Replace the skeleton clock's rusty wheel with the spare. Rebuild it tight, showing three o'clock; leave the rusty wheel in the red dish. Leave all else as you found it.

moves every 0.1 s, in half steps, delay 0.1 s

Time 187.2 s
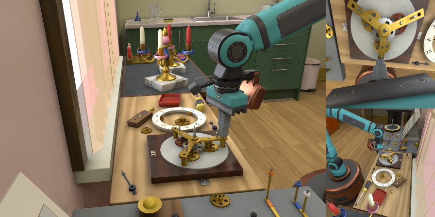C523 R539590409500600501458500591000

hold
hold
R502508501500500500500
hold
R502508501500492500500
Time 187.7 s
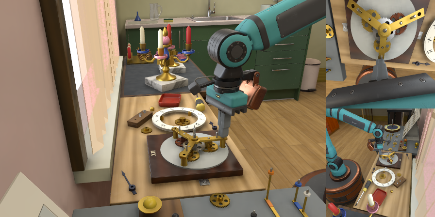C523 R539590409500600500458500591000

R502508501500454500500
R502508501500410500500
R502508501500378500500
R502508501500368500500
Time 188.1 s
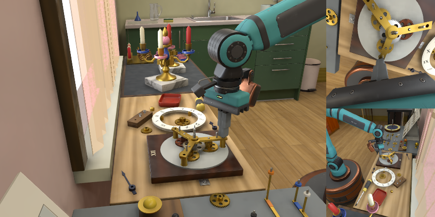C523 R539590409500600500424500565000

R501508502500366500500
R501508502501366502500
R502508499501366502500
R502508500500366502500
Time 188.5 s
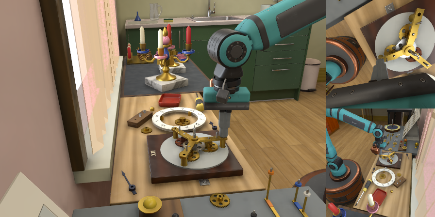C523 R539590409500600500401500488000

R502508500500366500500
R502508501500366500500
R500508500500366500500
R500508500500366500500
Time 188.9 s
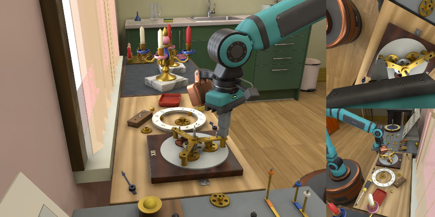C523 R539590410500600500441500419000

R502508499500366500500
R502508499498366501500
R502508500498366500500
R502508500498366500500
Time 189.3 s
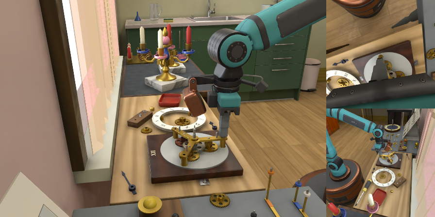C523 R539590410500600500509500400000

R502508498500366500500
R503508499500366500500
R503508499498366499500
R501508499499366499500
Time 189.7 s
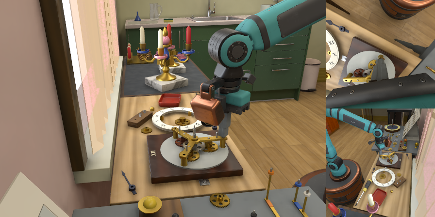C523 R539590410500600501585501447000

R502508499499366498500
R502510499500366500500
R502508500500366500500
R502508500500366500500
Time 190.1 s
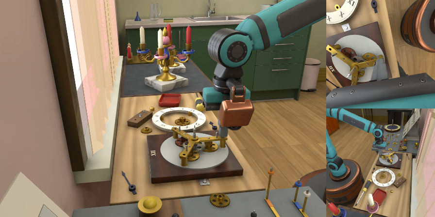C523 R539590410499600500596501526000

R502508499501366498500
R503508499501366498500
R503508500500366497500
R503510500499374498500
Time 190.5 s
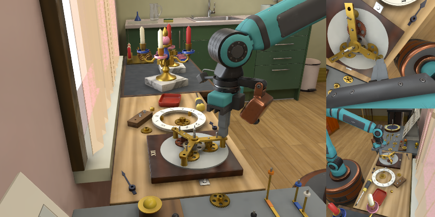C523 R539590409500600500546500589000

R503510501500412500500
R502510501500454500500
hold
hold
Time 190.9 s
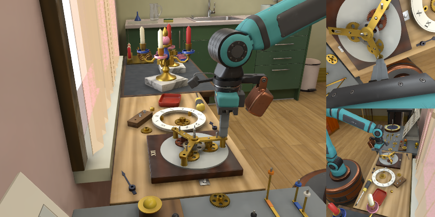C523 R539590409500600500509500600000

hold
R502500500
R502492500500508500500
R502490500500546500500
R502490500500588500500
R502494502500620500500
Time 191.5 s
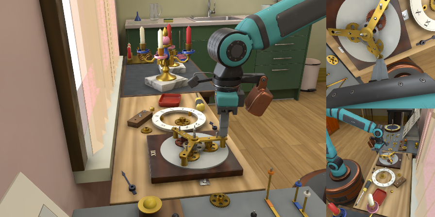C523 R539589409500600500524500597000

R503496501500630500500
R503496501500632500500
R503496500500632500500
R502498501500632500500
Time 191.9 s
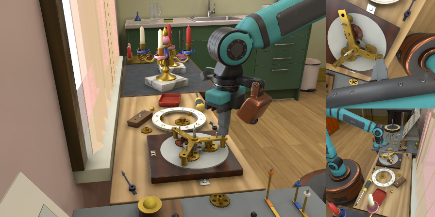C523 R539589409500600500586500551000

R502498501500632500500
R502498500500632500500
R502498500500632502500
R502498502500632502500
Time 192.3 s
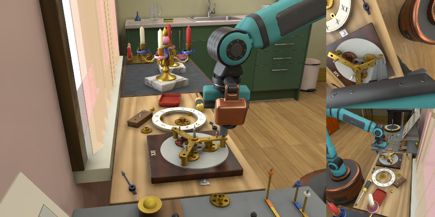C523 R539589409501600500596499471000

R503498501501632502500
R501496502500632500500
R501498501500632500500
R502498501500632500500
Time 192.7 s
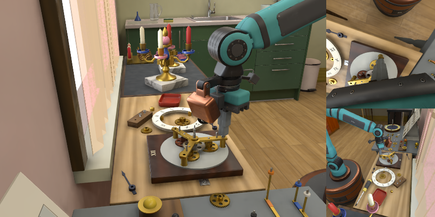C523 R539589409500600500544500410000

R502498501500632500500
R502498500500632500500
R502498500500632500500
R502498501500632500500
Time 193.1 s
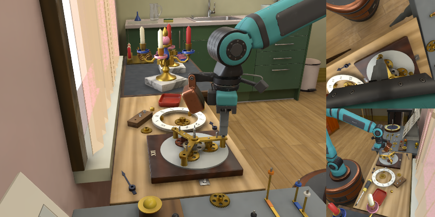C523 R539589409500600500464500407000

R503496501501632502500
R503496500503632500500
R503498500501632498500
R502498501500632500500
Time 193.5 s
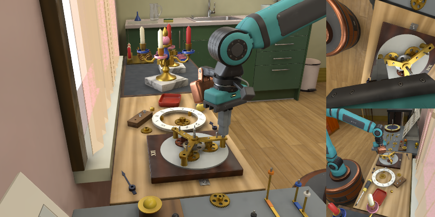C523 R539589409500600500407500463000

R502498501500632500500
R502498500500632500500
R502498500500632500500
R501498502500632500500
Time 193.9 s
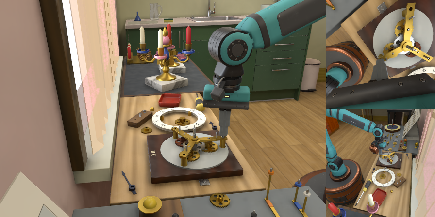C523 R539589409500600500410500543000

R501498502500624500500
R501506501500586500500
R502514501500536500500
R502512501500466500500
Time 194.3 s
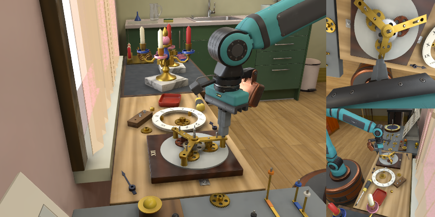C523 R539589409500600500453500588000

R502508501500412500500
R502508501500378500500
R502508501500368500500
R503508500500364500500
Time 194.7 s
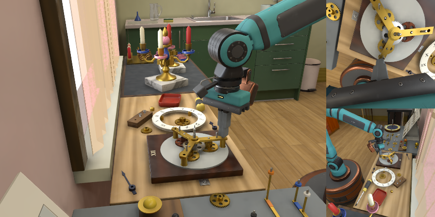C523 R539590409500600500424500565000

R503508501500364500500
R502508499500364500500
R502508500500366500500
R502508500500366500500
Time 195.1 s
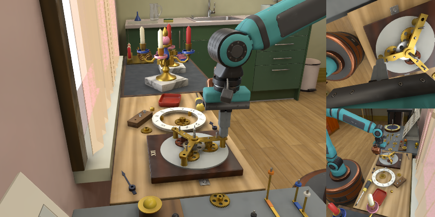C523 R539590409500600500402500478000

R502508501500366500500
R502508501499366502500
R500508500499366501500
R502508499498366501500
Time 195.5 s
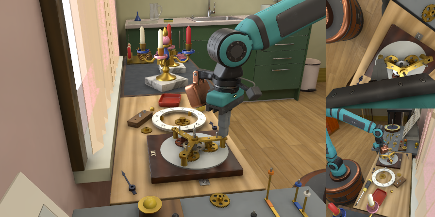C523 R539590410500600500441500419000

R502508499500364500500
R502508500500364500500
R502510500500366500500
R502510500498366500500
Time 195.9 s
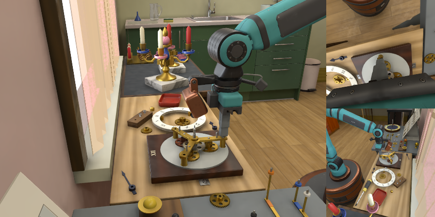C523 R539590410500600500529500404000

R503508499498366499500
R503508499498364499500
R501508499500366500500
R502508499500366500500
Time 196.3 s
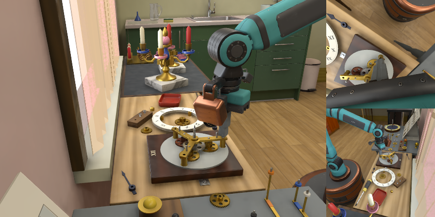C523 R539590410500600500590500456000

R502510499500366500500
R502508500500364498500
R502508500498364498500
R502510501498366499500
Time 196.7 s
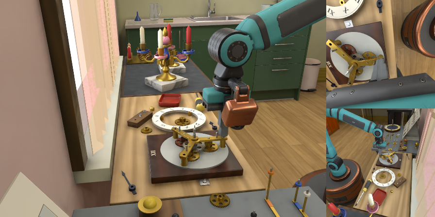C523 R539590410500600500593500536000

R503510499500366500500
R503508500500366500500
R503508500502372499500
R503508501500410500500
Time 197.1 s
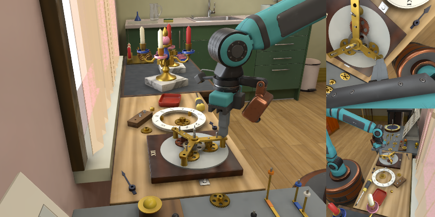C523 R539590410500600500537500593000

hold
hold
hold
R502510500
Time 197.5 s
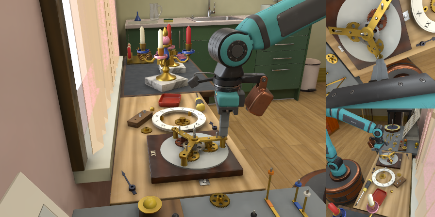C523 R539590409500600500510500600000

R502508500
R502500500
R502490500500506500500
R502490500500544500500
R502490500500588500500
R502494502500620500500
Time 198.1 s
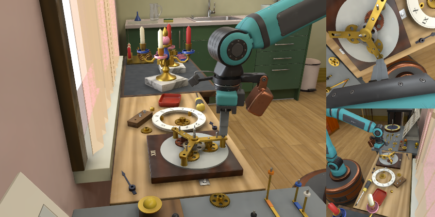C523 R539589409500600500533500595000

R503496501500630500500
R503498501500632500500
R503498500500632500500
R502498501500632500500
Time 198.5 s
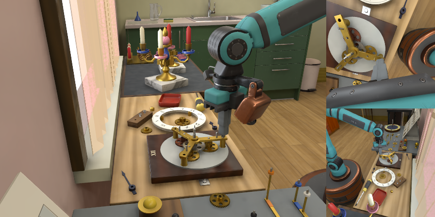C523 R539589409500600500591500541000

R502498501499632502500
R502498500500632502500
R502498500500632500500
R502496502500632500500
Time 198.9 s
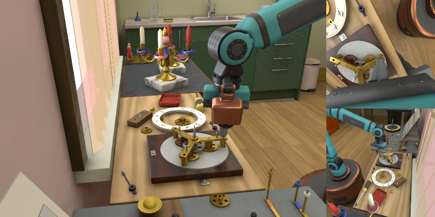C523 R539589409500600500592500461000

R501498502500632500500
R503498501501632502500
R503498500500632500500
R502498501500632500500
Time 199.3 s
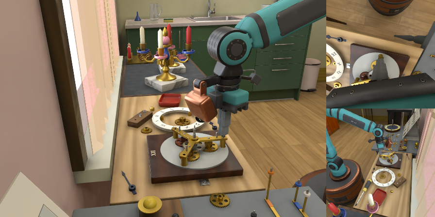C523 R539589409500600500544500410000

R502496501500632500500
R502498500502632502500
R502498500502632502500
R502498501500632500500
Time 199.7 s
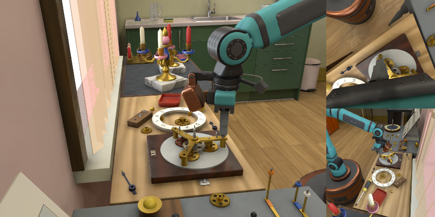C523 R539589409500600500454500411000

R501498502500632500500
R501498502500632500500
R503498500500632500500
R503498499500632500500
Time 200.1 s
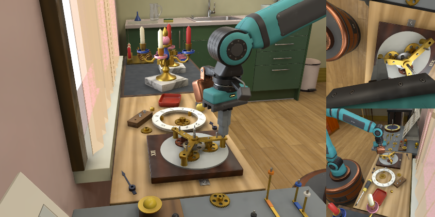C523 R539589409500600500407500463000

R502496501500632500500
R502498502500632500500
R502498502500632500500
R503498501500632500500
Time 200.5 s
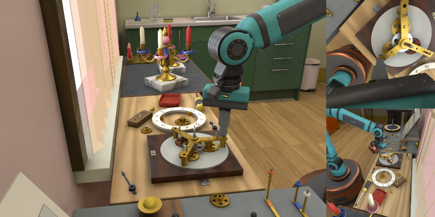C523 R539589410500600500415500552000

R502498499500624500500
R501506501500586500500
R502512501500534500500
R502512501500466500500
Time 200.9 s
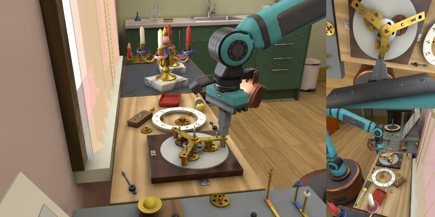C523 R539590409500600500457500590000

R502508501500412500500
R502508501500378500500
R502508501500368500500
R501508502500366500500
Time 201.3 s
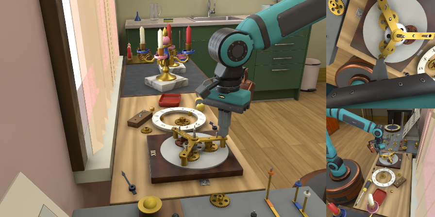C523 R539590409500600500412500548000

R501508502500366500500
R502508499500364500500
R502508500500364500500
R502508500500364500500
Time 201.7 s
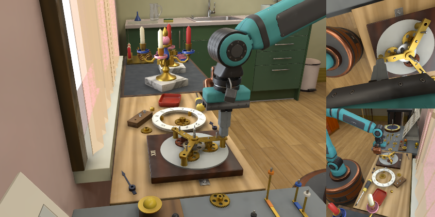C523 R539590410500600500405500468000

R500508500500366500500
R500508500499366502500
R501508499499366501500
R502508499498366501500
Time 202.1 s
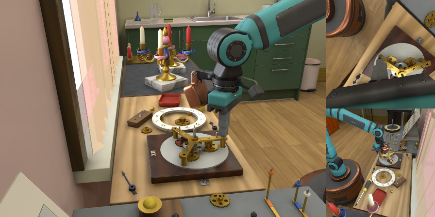C523 R539590410501600500449500414000

R502508499500366500500
R502508500500364500500
R502508500498364500500
R502508498498366500500
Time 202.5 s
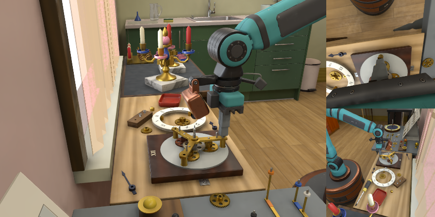C523 R539590410500600501539500408000

R503508499498366499500
R503508499500366500500
R501508499500364500500
R502508499499366498500
